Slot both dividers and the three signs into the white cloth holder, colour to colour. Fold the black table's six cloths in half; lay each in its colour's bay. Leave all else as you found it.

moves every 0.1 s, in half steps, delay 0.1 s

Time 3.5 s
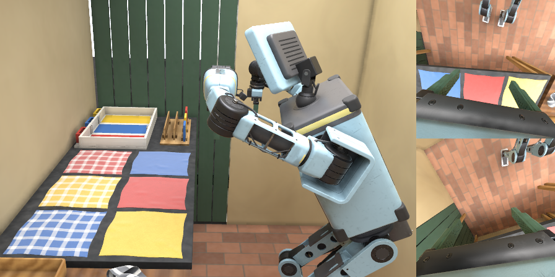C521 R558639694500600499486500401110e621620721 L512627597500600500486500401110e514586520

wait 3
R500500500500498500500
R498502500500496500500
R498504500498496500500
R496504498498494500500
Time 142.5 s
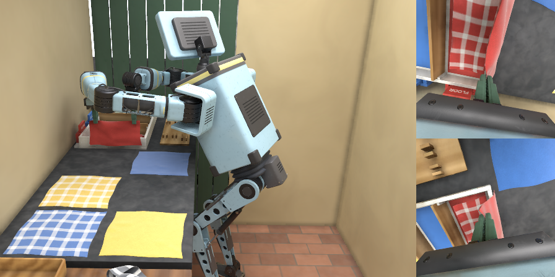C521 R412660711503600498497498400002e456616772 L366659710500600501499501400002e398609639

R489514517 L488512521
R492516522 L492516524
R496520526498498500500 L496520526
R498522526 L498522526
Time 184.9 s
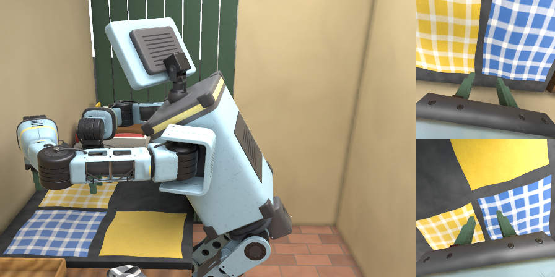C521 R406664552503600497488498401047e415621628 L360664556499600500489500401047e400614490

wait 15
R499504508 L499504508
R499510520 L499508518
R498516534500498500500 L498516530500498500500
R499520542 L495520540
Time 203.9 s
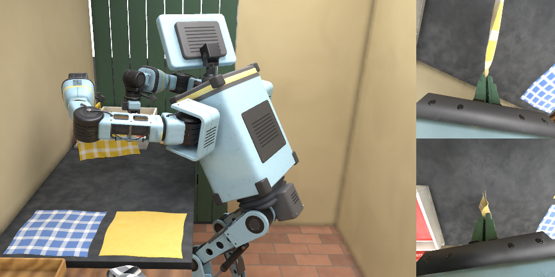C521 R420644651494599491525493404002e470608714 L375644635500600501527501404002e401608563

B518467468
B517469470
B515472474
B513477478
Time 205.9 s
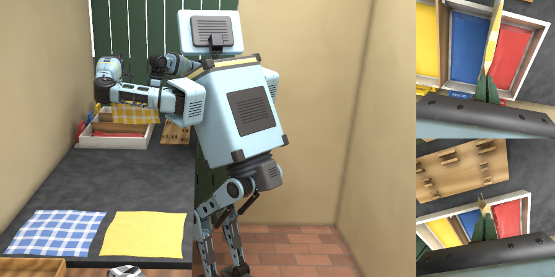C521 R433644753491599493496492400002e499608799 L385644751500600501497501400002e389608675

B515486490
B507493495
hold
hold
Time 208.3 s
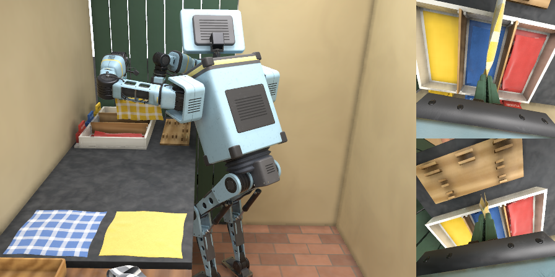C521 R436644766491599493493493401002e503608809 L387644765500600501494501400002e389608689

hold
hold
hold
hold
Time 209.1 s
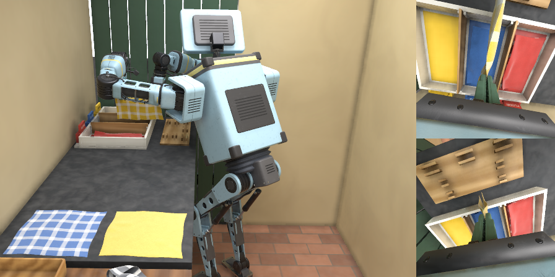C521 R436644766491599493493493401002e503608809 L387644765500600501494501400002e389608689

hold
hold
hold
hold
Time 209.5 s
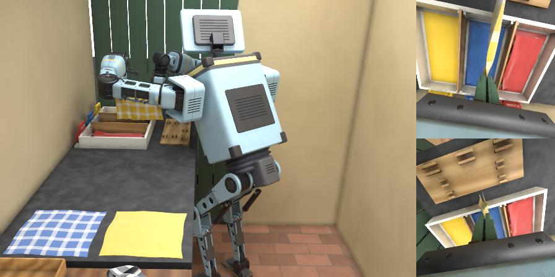C521 R436644766491599493493493401002e503608809 L387644765500600501494501400002e389608689

hold
hold
hold
hold
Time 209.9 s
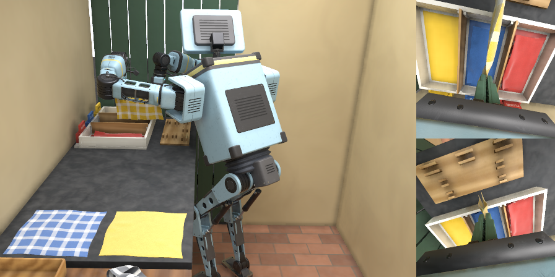C521 R436644766491599493493493401002e503608809 L387644765500600501494501400002e389608689

hold
hold
R491500507500500502500 L492500505
R479500515498498506500 L481500513500498500500
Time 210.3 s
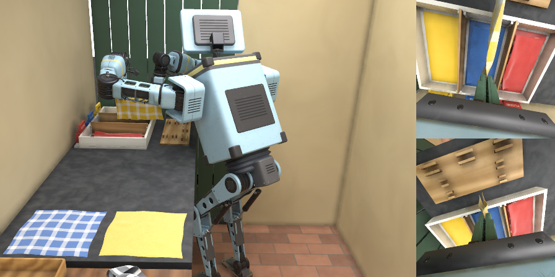C521 R435644766491599493493493401002e503608809 L387644765500600501494501400002e389608689

R466502522495498508500 L468502522
R456502529493498512500 L458502529500496500500
R452502533493498512500 L452502531
R451502535493498512500 L452502531502496502500
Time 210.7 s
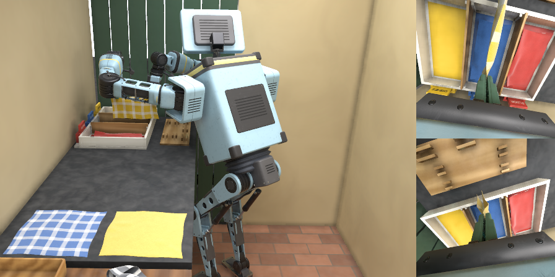C521 R428645771484598489495488401002e502610809 L380644770500600501497501400002e389608694

R452504533493496514500 L454504533502496502500
R454506531495496514500 L456506533500496502500
R462510529497498510500 L464510532
R472516528497500508500 L472516528502500500500
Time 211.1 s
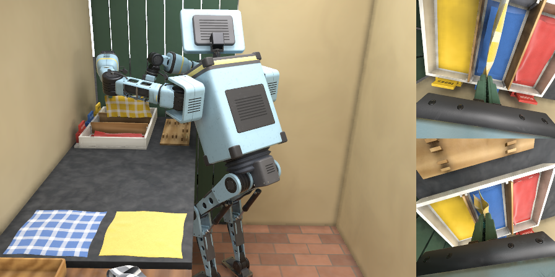C521 R418646779476596485498484401002e502612808 L370645777500600501499501400002e391608703

R480520529 L480520529504500500500
R484522529500502504500 L484520529
R488520529502502504500 L490520531504500502500
R492518533504500502500e506502506 L492518533
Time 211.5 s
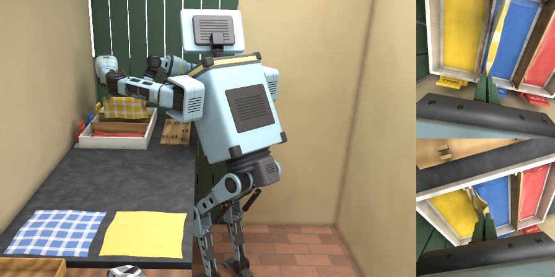C521 R413651785473595484498483401002e501615808 L365650783500600503499503400002e393609710

R496514534506500500500e502496504 L496514534504500504500
R500510534506500498500e504496504 L499510536506500504500
R502512534508500499500 L500512534506500504500
R500514532508500499500 L500512532506500504500
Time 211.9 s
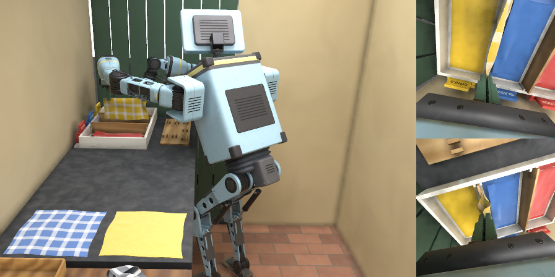C521 R413654792473596488498488401002e502615809 L365653791497600506499506400002e396610717

R500518532506500498500 L500516532508500505500
R500520530504500498500 L498520530510498505500
R500522528504500498500 L500522530510498503500
R500522528504500498500 L502522528510500503500
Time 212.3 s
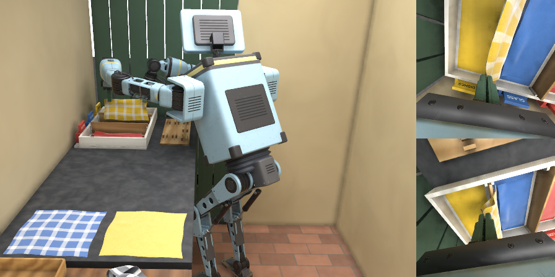C521 R413658799474596493498492400002e502616810 L364656798494599512500512401002e398612720

R500522528504500500500 L500522528510500505500
R500524526504500500500 L500524528510500505500
R500526526504500498500 L500524528510500505500
R500524526504500498500 L500524526510500505500
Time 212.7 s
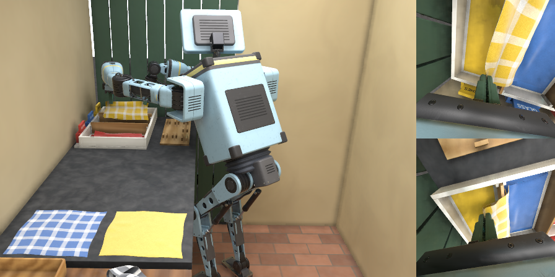C521 R413664805475597495499495400002e503618811 L365661804491598519500519402002e398615722

R498524522504500498500 L500524524510498505500
R500524522506500500500 L498524522508498503500
R501524520508500501500 L498524522508500503500
R501526520508500499500 L501526520508500505500
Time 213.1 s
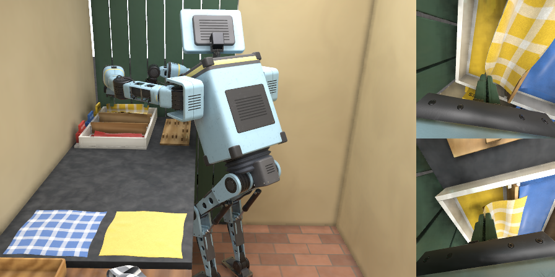C521 R413669810475597499499499400002e503621810 L365667809489596525500525403002e399618724

R499526516506500498500 L501526518508498505500
R499526514506500500500 L499524516508498505500
R499524516508500501500 L501526518508500503500
R501526518508500499500 L501526518508500503500
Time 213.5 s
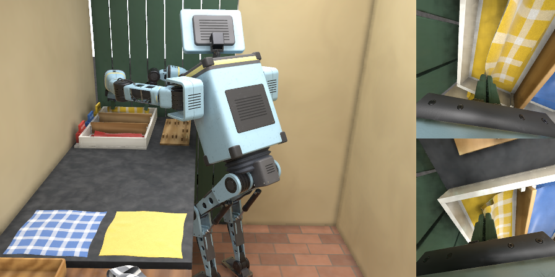C521 R413675814476597504499504400002e503623810 L365672813486594530500530405002e400622724

R501526516508500499500 L499524518508498505500
R501526516508500499500 L499524516508498505500
R499522514508500501500 L501522516508500505500
R499520512508500501500 L501520512506500504500
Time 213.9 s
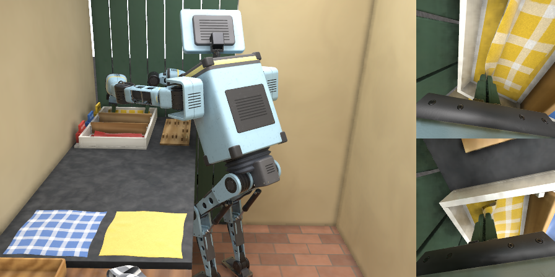C521 R414681817477597510499510400002e503625809 L365678817483592535500536407002e400625725

R501516512508500501500 L499518510
R499516510506500500500 L499516510502498502500
R499516508508500499500e500496496 L499514510502498504500
R500516506508500499500e498498496 L499516508502498504500
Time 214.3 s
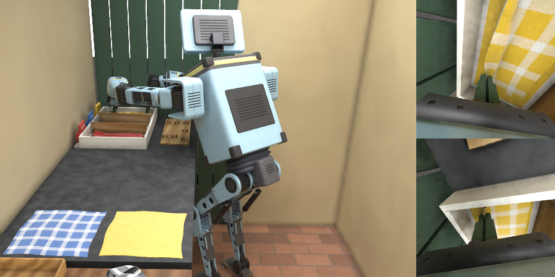C521 R414685820477596515499515401002e503627809 L365682820480591537500538407002e401627726

R500512506508500501500 L500514506502498504500
R500512506506500500500 L500512506
R500508506504500500500 L502508506
R500506504502500500500 L500510504500500502500
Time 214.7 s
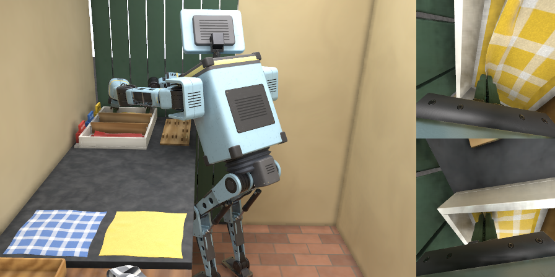C521 R413687821477595520499520402002e502627809 L365684821478590538499539408002e402629727

R500504502
hold
hold
R500500502 L498500500
R500498502500500500514 L498496500500498500514
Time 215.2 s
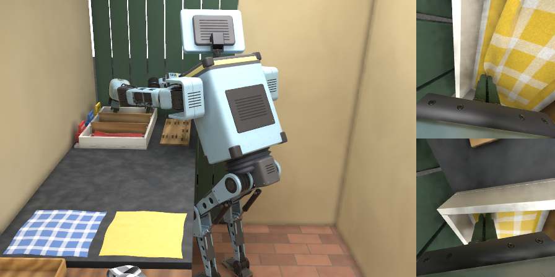C521 R413687821477595521499521402002e502628809 L365685821477590538499539408002e403629728

hold
hold
hold
hold
R500496500 L500496500
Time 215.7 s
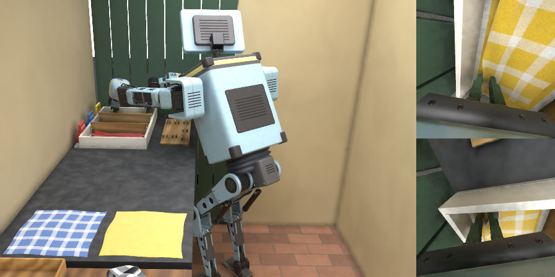C521 R413687821477595521499521402016e502627809 L364684821477590538500539408016e403629728

R500490502 L500490500
R500482502 L500482502
R502476502 L502476502
R502474502 L502474502
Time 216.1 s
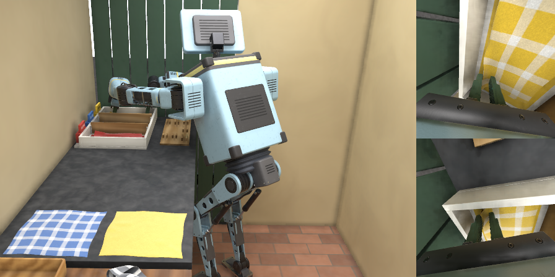C521 R413684821477595521499521402016e502626809 L365681822477590538500539408016e402628728

R500474502 L500472500
R500472498500498498500 L500470496498500498500
R502466494500498496504 L503468492498498496504
R505462490498496496500 L505464488496496496500
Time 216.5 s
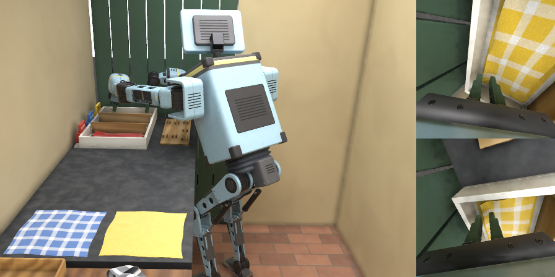C521 R414678822478595520500521402017e503623810 L365675821478590537500538408016e402625727

R507462486498494496500 L505462484496494498500
R511466483498494496500 L510464479494492496500
R514470479496492496506 L514468471494492494506
R516480475494488494500 L521480459493490491500
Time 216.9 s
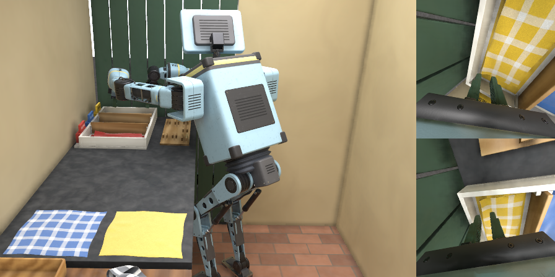C521 R415670818479596518505519402026e503619810 L367667817479592533506535407026e400620725

R520488473495486490504 L528490448491486491504
R524494474495484490500e506490506 L532496442489484489500e477486460
R524498472495484490503 L534498442489484489503
R526498472495486490500 L536498442489486489500
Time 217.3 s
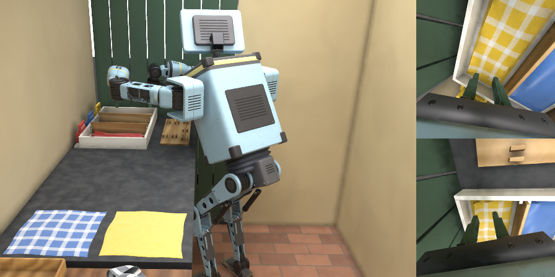C521 R420667812484598512517515403033e504617812 L373665806482595525518528406033e396618717

R526498472493486489504 L536500442489486487504
R526498472493484489500 L532500442489484487500
R526500472495484490504 L534500442489484489504
R526500472495486490500 L534498442489486489500
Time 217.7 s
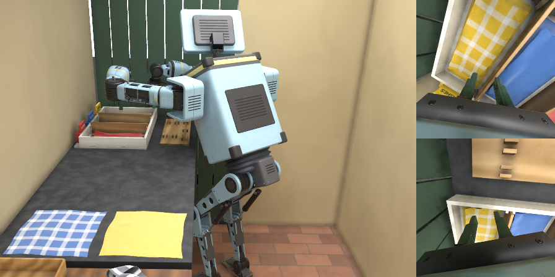C521 R425667806490599506529508405041e506617814 L380665793488598515531519407041e392617708

R524498472493486489503 L534498442489486489503
R524498472493484489500 L534498442489486489500
R526498474495484490503 L534498444489486489503
R524498476495486492500 L532498448491486489500
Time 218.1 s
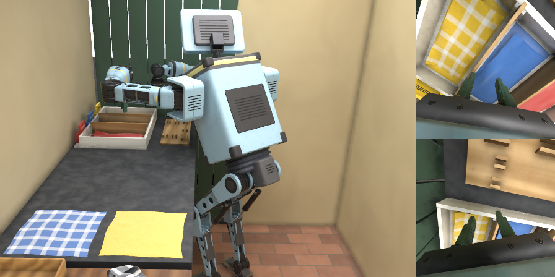C521 R431666800497600500541501409047e507618815 L388664780494600507542509410047e390617700

R519498479494490494500e504494504 L527500456493488491500
R513500485496492494500 L520500467494492494500
R509498491498494496500 L514500479494494496500
R504500494
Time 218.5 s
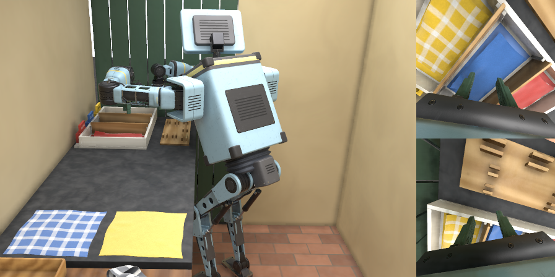C521 R434666796501600497548497412047e507617816 L393664772499600502549502413047e389617694

hold
L500500500
hold
hold
B498503504
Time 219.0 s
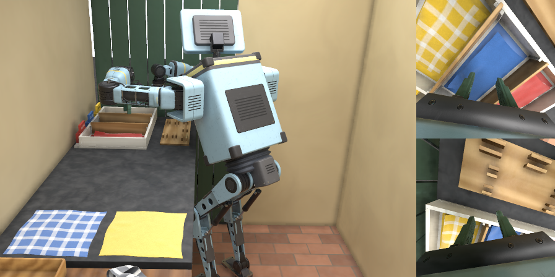C521 R435666795502600497548496412047e507617816 L394664771500600500550500413047e389617694

B494508511
B489513518
B485518525
R500498496 B481523532
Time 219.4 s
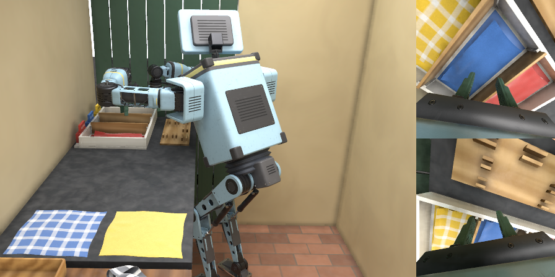C521 R430666786502600496552496414047e503617811 L390664761500600500553500415047e388617686

B477527538
B475530542
B473532546
B471533548
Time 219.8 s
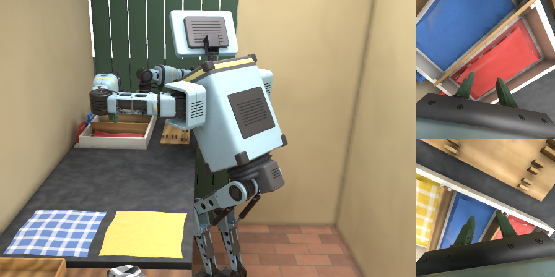C521 R419666758502600497561496421047e489617793 L382664727500600500563500422047e389617655

B470534550
B470534550
B471534549
B472532546
